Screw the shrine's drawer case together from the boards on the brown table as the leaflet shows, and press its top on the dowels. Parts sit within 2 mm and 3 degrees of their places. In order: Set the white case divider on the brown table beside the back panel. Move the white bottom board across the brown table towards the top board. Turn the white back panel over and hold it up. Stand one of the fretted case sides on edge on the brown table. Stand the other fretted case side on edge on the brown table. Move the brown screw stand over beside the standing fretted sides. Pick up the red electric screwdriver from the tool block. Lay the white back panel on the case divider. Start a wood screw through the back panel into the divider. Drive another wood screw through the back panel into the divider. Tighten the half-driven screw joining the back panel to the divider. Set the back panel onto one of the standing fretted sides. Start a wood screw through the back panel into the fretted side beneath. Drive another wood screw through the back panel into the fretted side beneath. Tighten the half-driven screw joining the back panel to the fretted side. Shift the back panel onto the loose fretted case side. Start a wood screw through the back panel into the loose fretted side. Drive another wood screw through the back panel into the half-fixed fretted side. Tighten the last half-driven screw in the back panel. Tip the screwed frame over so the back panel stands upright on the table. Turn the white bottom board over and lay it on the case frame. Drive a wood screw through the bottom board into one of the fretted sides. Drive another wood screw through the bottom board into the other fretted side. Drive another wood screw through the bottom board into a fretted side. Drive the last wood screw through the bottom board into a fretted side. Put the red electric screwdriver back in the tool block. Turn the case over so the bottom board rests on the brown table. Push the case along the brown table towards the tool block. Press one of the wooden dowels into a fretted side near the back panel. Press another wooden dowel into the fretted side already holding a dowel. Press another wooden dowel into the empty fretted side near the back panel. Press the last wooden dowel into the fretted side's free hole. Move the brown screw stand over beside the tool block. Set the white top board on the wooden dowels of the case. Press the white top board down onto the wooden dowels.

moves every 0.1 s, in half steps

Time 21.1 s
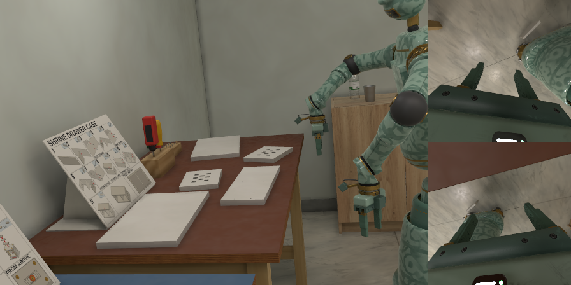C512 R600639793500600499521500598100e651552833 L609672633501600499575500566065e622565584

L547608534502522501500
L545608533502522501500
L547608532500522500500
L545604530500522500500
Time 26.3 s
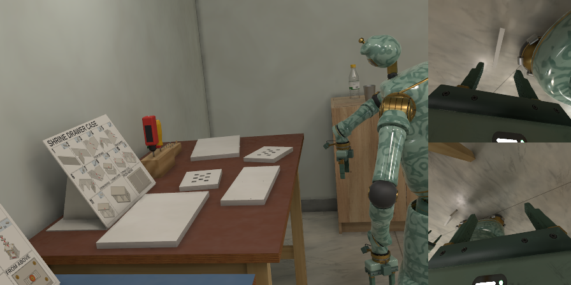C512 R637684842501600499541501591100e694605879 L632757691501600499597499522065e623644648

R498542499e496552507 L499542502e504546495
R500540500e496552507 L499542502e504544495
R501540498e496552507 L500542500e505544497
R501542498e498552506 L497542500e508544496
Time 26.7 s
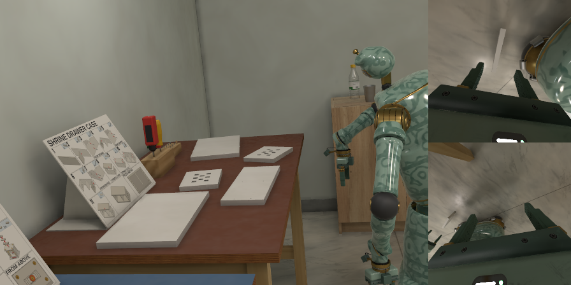C512 R636693841501600499541501591100e693616881 L632766691501600499597499522065e624654647

R502538501e499550507 L497540500502500501500e510542495
R502528501e501544508 L496532502e506538492
R500518500502500501500e500536506 L497522500500500503500e508528491
R500508500e502522501 L497510503e511516493
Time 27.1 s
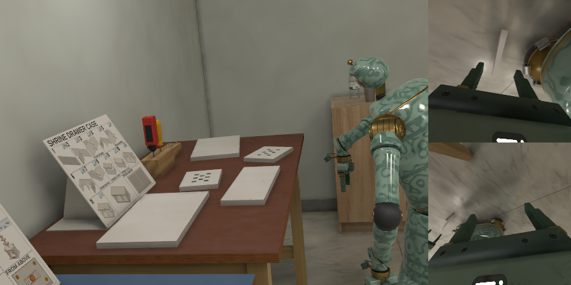C512 R636700842500600499540501591100e694625882 L631773691501600500597499522065e625662645

Re501510498 L499502502e510504498
hold
hold
hold
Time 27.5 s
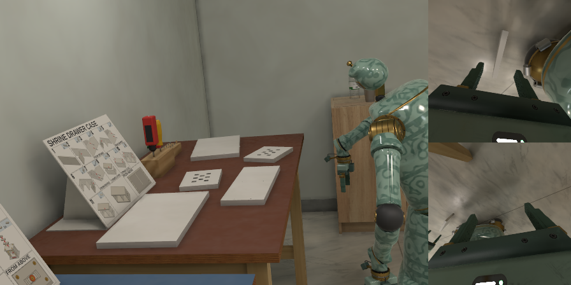C512 R636700842500600500541500591100e694627882 L631773691500600500597500522065e627662645

hold
R500500500 L501516496
L501534490
L500552484502500501500
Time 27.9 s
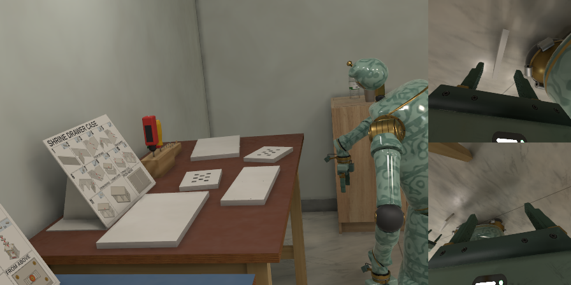C512 R636700842500600500541500591100e694627882 L631777690500600499597500522065e627664647

L500564482
L500568482
L499562486
L499554492
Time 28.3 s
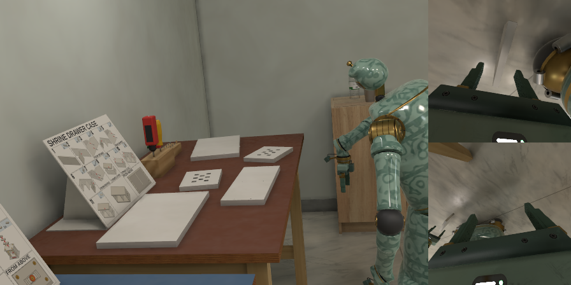C512 R636700842500600500541500591100e694627882 L631791687500600500597500522065e630670655

L501548496
L500546500
L500544500
L502534501
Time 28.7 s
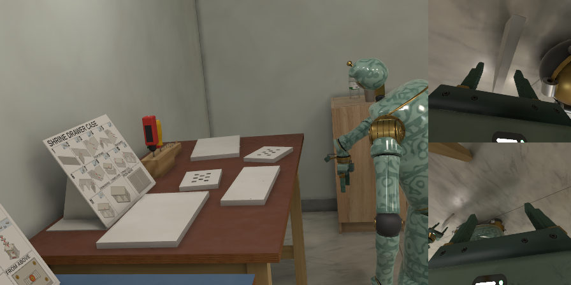C512 R636700842500600500541500591100e694627882 L631800686500600500597500522065e632676665

L500524500
L500512500
hold
hold
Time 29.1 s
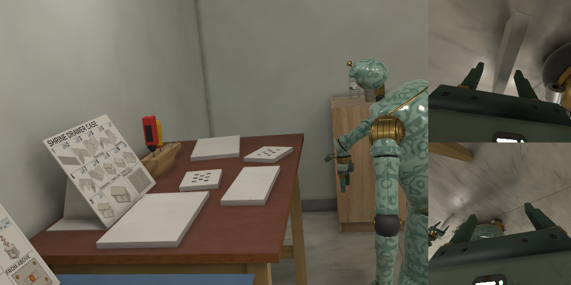C512 R636700842500600500541500591100e694627882 L631804687500600500597500522065e632678670

hold
L501500498500500500460
L501500498500500500460
L500500500500500500460
L500500500500500500475
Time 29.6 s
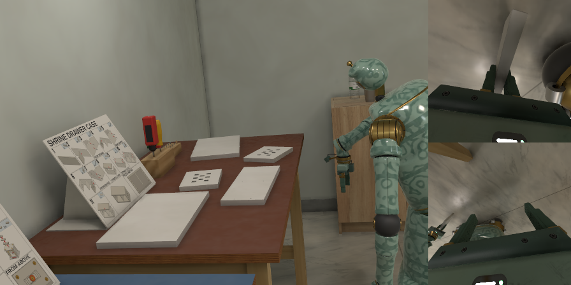C512 R636700842500600500541500591100e694627882 L631804686500600500597500522017e632678670

hold
hold
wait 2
L500490500
L500476500
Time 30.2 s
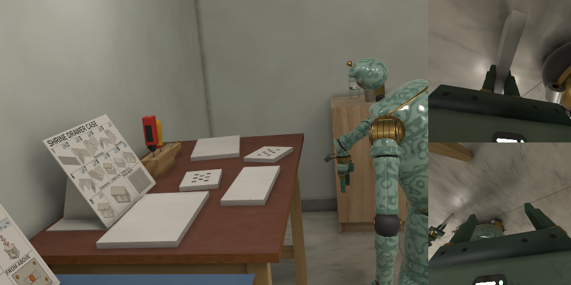C512 R636700842500600500541500591100e694627882 L631803686500600500597500522017e632678669

L500454500
L498432499
L494408498
L490392497e470436414
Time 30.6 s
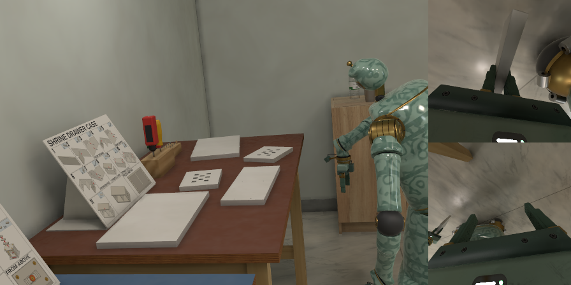C512 R636700842500600500541500591100e694627882 L630790686500600500597501522017e630670654

L487382497
L485378496
L484378494
L484378494
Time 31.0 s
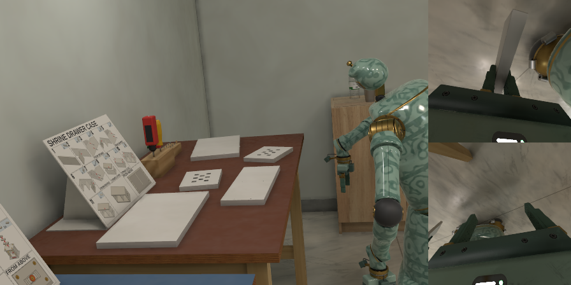C512 R636700842500600500541500591100e694627882 L628768685499600500597501522017e623654638

L485380496
L487388497
L490416497
L494446498
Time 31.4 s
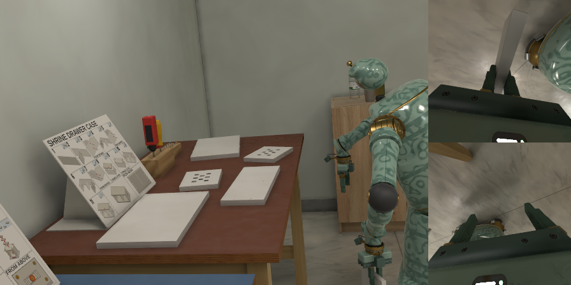C512 R636700842500600500541500591100e694627882 L624742684499600500598501522017e618639630

L497474500
L500490500
hold
hold
hold
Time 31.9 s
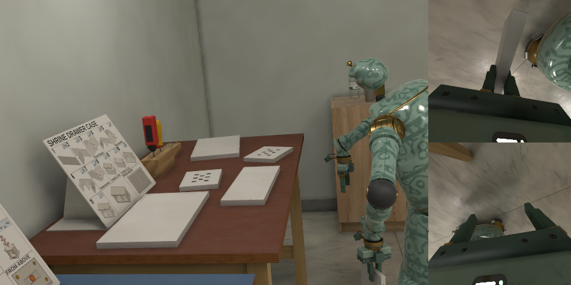C512 R636700842500600500541500591100e694627882 L624739684500600500597500522017e617636629

R500494500 L500492500
R500484500e505490497 L499484502e501486498
R500472500e509482492 L499474502502500501500e510476498
R501462498500500503500e511472491 L499464502e517468496
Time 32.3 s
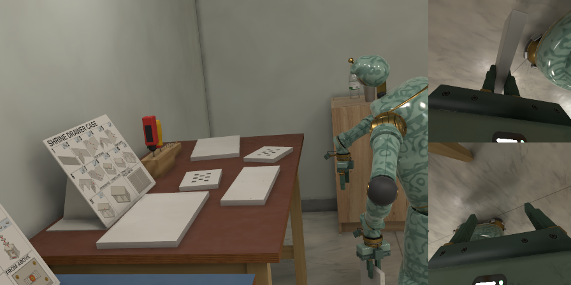C512 R636696842500600500540501591100e695625881 L623735684499600501597501522017e617634629

R501456498e509464492 L500456500e516462493
R500448500e509460492 L500448500e515456492
R500446500e508460491 L500446500e514454493
R500450500e508460491 L500450500e514456493
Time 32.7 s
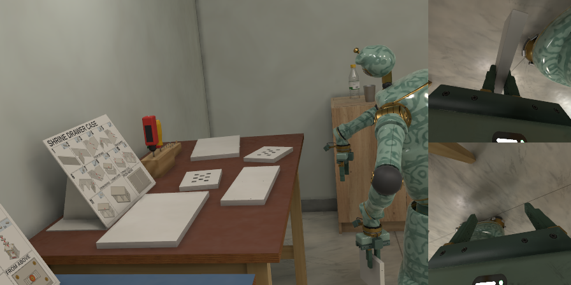C512 R636685842499600500541501591100e697616879 L623725684499600501597501522017e621625628

R503456500e506460490 L500454500e515460495
R503456500e506460490 L501456498e515462495
R500458500e505462491 L501458498e514464496
R500462500e505464491 L500460500502500501500e513466498
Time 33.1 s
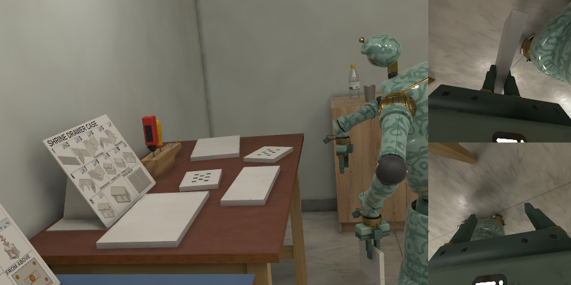C512 R636676842499600500540501591100e698608878 L623716684499600501597501522017e624617627

R500464500e505464491 L499462502e513466498
R501460498e506462490 L500460500e513466498
R501456498e506460490 L501456498e513462498
R500458500e506460490 L501456498e513462498
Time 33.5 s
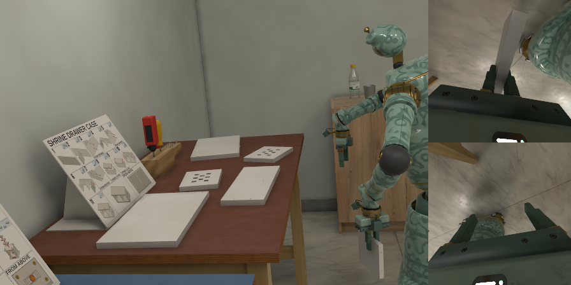C512 R636667841499600500540501591100e699600875 L623707684499600501597501522017e626609626

R502456501e506458490 L502454501e513462498
R503456500e505458491 L500454500e513462498
R500458500e505460491 L501456498e511464499
R500462500e503462490 L501462498e511466499
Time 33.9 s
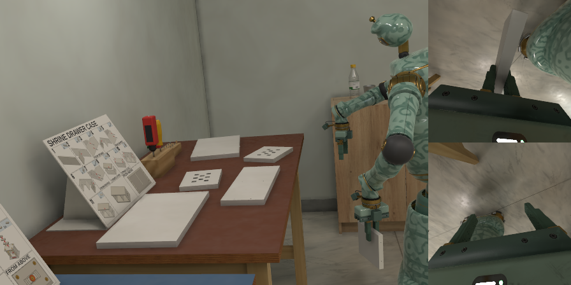C512 R636659842499600500540501591100e701591873 L623698684499600501597501522017e629601625

R500460500e503460490 L502460501500500500500e511466499
R503458500e505460491 L502456501e511464499
R503460500e503462490 L501458498e511464499
R501460498e503462490 L501458498e511464499
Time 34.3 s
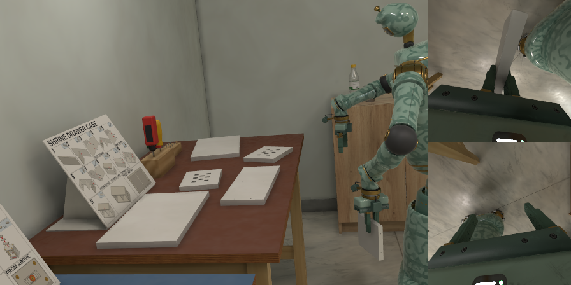C512 R636650842499600500540501591100e702583872 L623690684499600501597501522017e632594625

R500460500e503460490 L501458498e511464499
R502460501e503460490 L501456498e510462501
R501460498e503460490 L503458500498500499500e510464501
R501462498e502462488 L502462501e512466502
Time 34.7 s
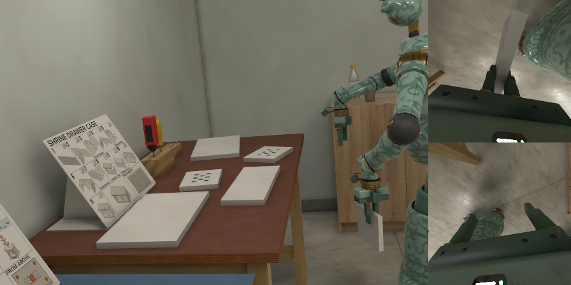C512 R636642841499600500540501591100e703574869 L623681684499600500597500522017e634586625

R500472500500500497500e500466487 L502470501e513470503
R502482501e499478492 L501478498e510480501
Re501492496 Le506492500
hold
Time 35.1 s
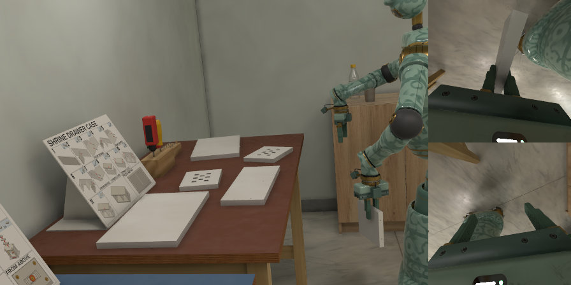C512 R636639841500600499541500591100e703570867 L624678684500600500597500522017e636582625

hold
hold
hold
L495482503
L487462510
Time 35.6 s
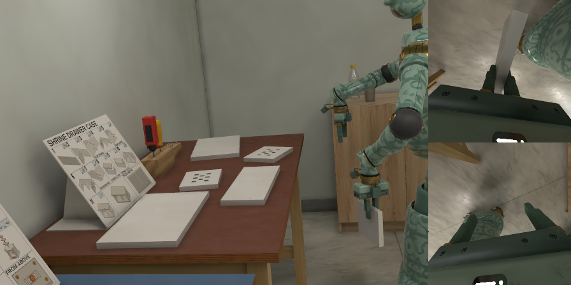C512 R636639842500600499541500591100e703570867 L623677684499600500597500522017e636581625

L474434518
L465410523
L460394526
L458390528
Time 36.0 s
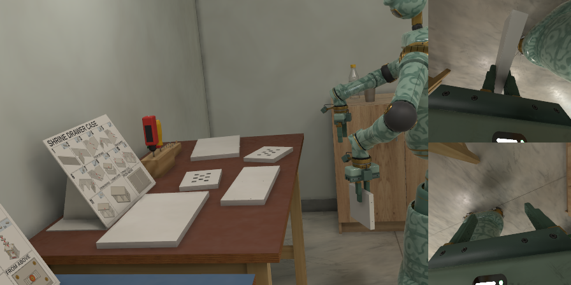C512 R636639842500600499541500591100e703570867 L616660689499600500597500522017e631575624

L457388529
L455388528
L455388528
L454390529
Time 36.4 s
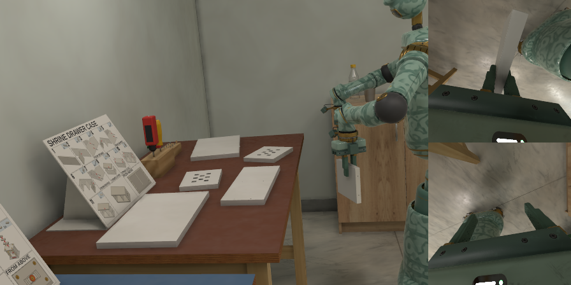C512 R636639842500600500541500591100e703570867 L607636695500600501597500522017e624568625

L454394529500506506500
L452400532500514513500
L449412535501526524500
L445422540500538534500
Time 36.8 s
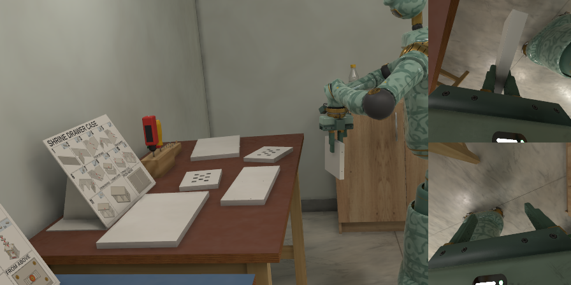C512 R636639842500600500541500591100e703570867 L597616702491600501599509512017e617566630

L442430540498544540500
L443432543495546543500
L443432543491546545500
L443432543485544545500
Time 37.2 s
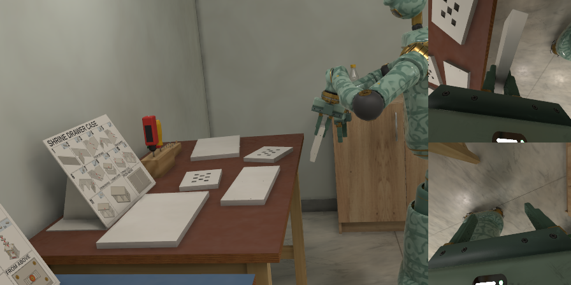C512 R636639842500600500541500591100e703570867 L584601710462593505590538478017e611567637

L444434541482542545500
L444434541480542546500
L447432541475540545500
L448432540472538545500
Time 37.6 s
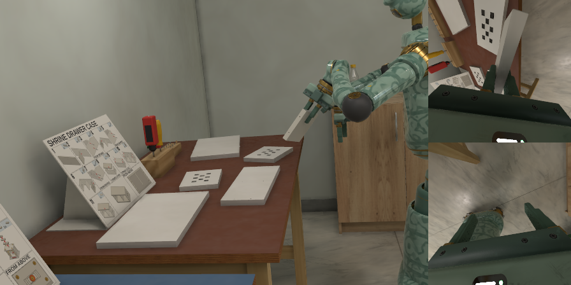C512 R636639842500600500541500591100e703570867 L572588719436577508562557446017e605569647

L447442531472536545500
L448454518470534545500
L450480494467532545500
L450504473464530546500
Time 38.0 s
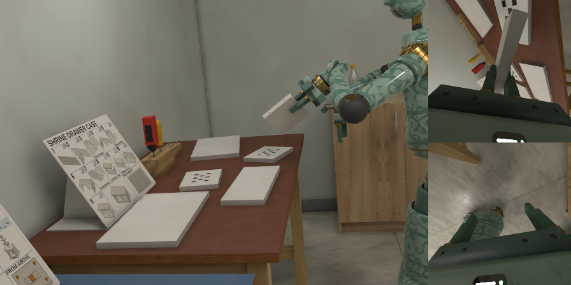C512 R636639842500600499541500591100e703570867 L560579723417555511527556422017e605571648

L450522457461528546500
L451528450460524547500
L450532447460520547500
L453532447458518546500
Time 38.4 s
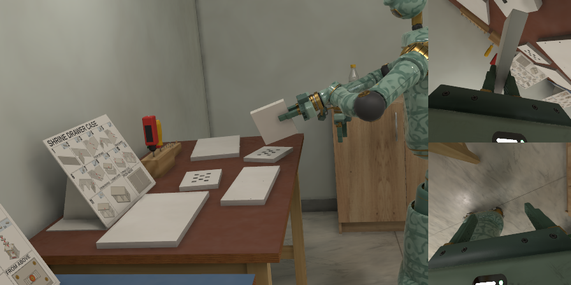C512 R636639842500600499541500591100e703570867 L549584714405528514496535406017e613567634

L455534448460516544500
L459538452462512541500
L470548464471508531500
L481554476480506520500
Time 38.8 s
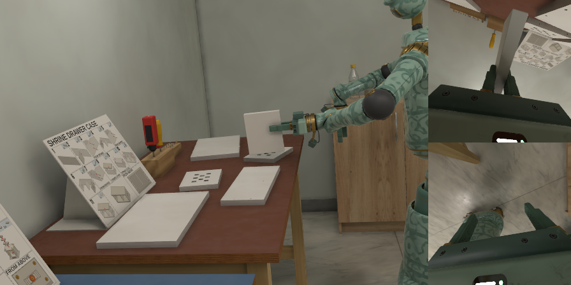C512 R636639842500600499541500591100e703570868 L540592705402504519481505402017e618566629

L492548488
L500534494497500503500
L503516497
hold
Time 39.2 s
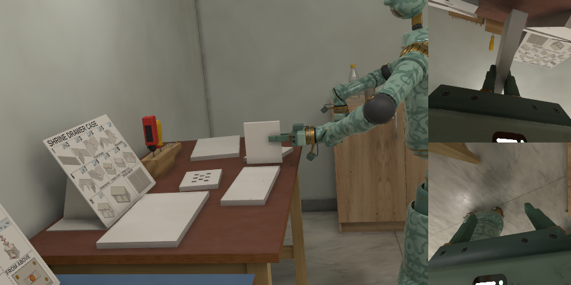C512 R636639842500600499541500591100e703570868 L539600703402500520480500402017e618570630

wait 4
L502496501
hold
hold
L500496500
hold
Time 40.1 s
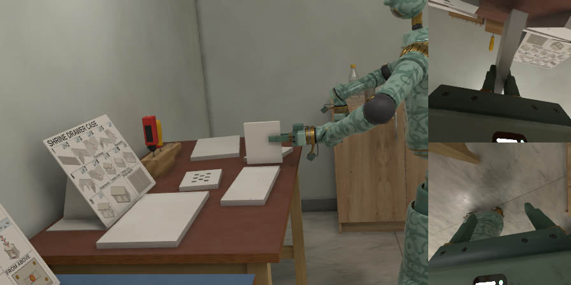C512 R636639842500600499541500591100e703570868 L539600703402500520480501402017e618570631

L501498498
L501502498
L501506498
L502510501
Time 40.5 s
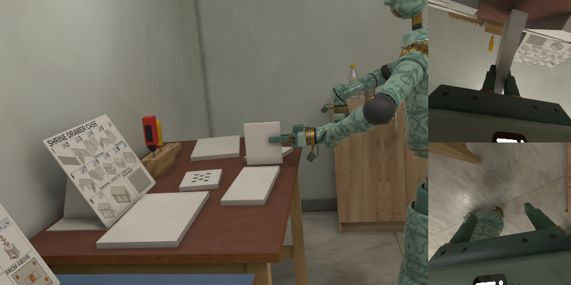C512 R636639842500600499541500591100e703570868 L539601703402500520480501402017e618570631

L502510501
L503508500
L501508498
L500508500
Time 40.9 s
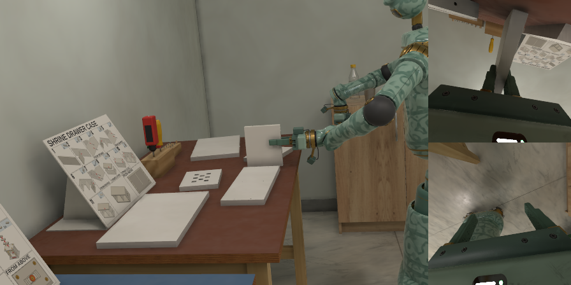C512 R636639842500600499541500591100e703570868 L539603703402500520480501402017e618571631

L500510500
L503510500
L502498501
hold
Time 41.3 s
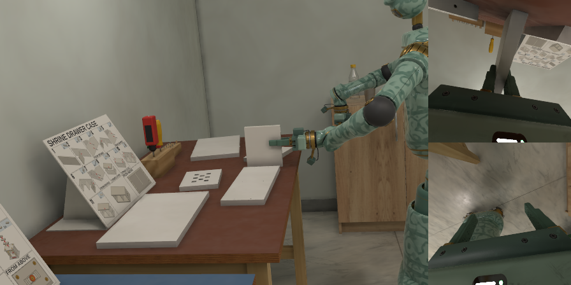C512 R636639842500600499541500591100e703570867 L539603703402501520480500402017e618572632

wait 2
L501498498
hold
L501498498500500500533
hold
